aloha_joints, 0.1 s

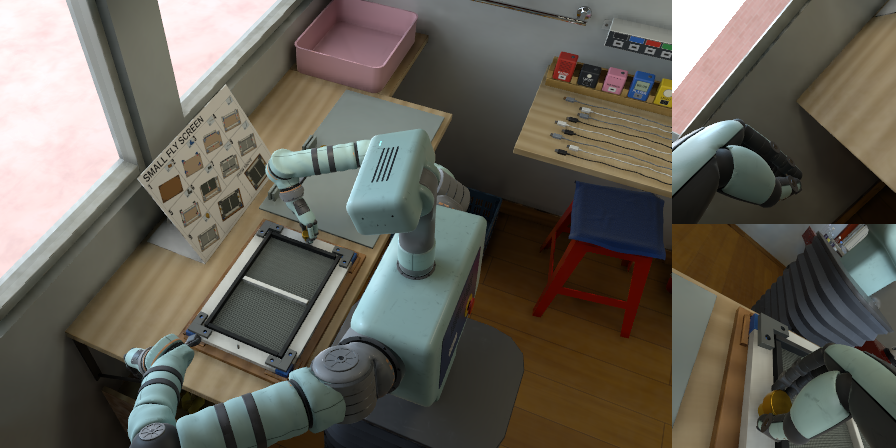R joints 44 57 -47 82 143 -123 -76, 402 -301 60, 0 0 -100, -83 55 0, 24, tips 13 21 105, 18 56 106, 3 57 106. L joints 81 71 -98 113 49 -57 105, 519 250 126, 9 0 -100, -100 1 -9, 0, tips 12 -35 104, 18 -42 105, 4 -41 105. Torso joints 287. Base. Camera -140 699 1384, 28 -60 -75, -91 -42 0
[1.412, 1.247, -1.709, 1.978, 0.849, -0.992, 1.828, 0.00, 0.012, -0.035, 0.104, 0.018, -0.042, 0.105, 0.004, -0.041, 0.105, 0.771, 0.989, -0.818, 1.429, 2.504, -2.147, -1.319, 0.29, 0.013, 0.021, 0.105, 0.018, 0.056, 0.106, 0.003, 0.057, 0.106, 0.287, 0.000, 0.000, 0.000]

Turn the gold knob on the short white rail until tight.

[1.412, 1.247, -1.709, 1.980, 0.849, -0.993, 1.829, 0.00, 0.013, -0.039, 0.103, 0.018, -0.039, 0.104, 0.004, -0.040, 0.105, 0.797, 0.977, -0.846, 1.420, 2.517, -2.191, -1.328, 0.08, 0.013, 0.034, 0.101, 0.017, 0.047, 0.103, 0.003, 0.054, 0.104, 0.287, 0.000, 0.000, 0.000]
